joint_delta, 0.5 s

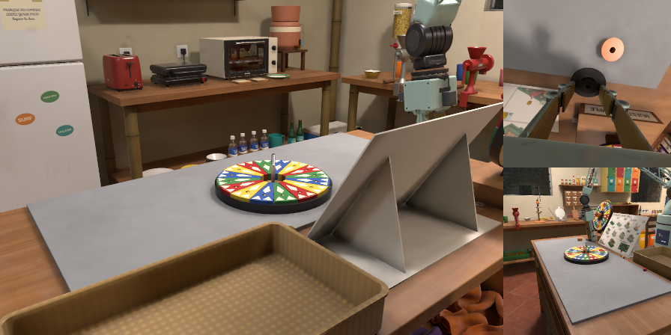R joints 34 51 110 -13 28 -22, 567 -411 45, -19 0 -98, 1 -100 0, 66. Torso joints 249. Base. Camera 6 592 431, 76 -55 -34, -59 -81 -1

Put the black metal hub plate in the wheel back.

R500502501499497502468
